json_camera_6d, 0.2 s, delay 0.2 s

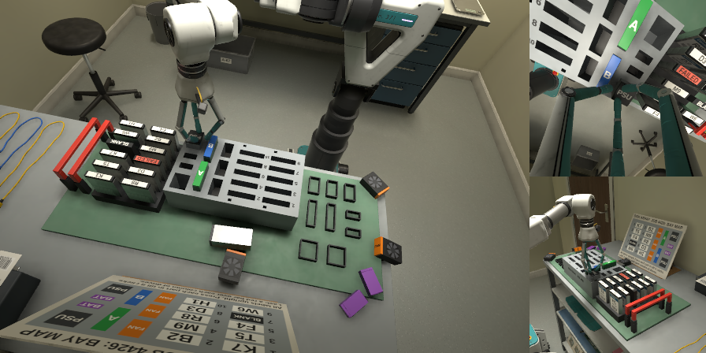R -175 -112 750, -11 55 83, -98 -21 1, 20, tips 0 -17 199, 14 8 198, -14 8 197. Base. Camera 1538, 10 -55 -83
{"arm": {"position": [-0.175, -0.112, 0.750], "rotation": [-0.177, 0.807, -0.563, -0.978, -0.210, 0.007], "gripper": 0.020, "thumb": [0.000, -0.017, 0.199], "index": [0.014, 0.008, 0.198], "middle": [-0.014, 0.008, 0.197]}, "base": [0.000, 0.000, 0.000]}

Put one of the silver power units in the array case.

{"arm": {"position": [-0.174, -0.113, 0.751], "rotation": [-0.178, 0.812, -0.556, -0.979, -0.204, 0.015], "gripper": 0.034, "thumb": [0.000, -0.020, 0.199], "index": [0.022, 0.014, 0.202], "middle": [-0.021, 0.013, 0.202]}, "base": [0.000, 0.000, 0.000]}
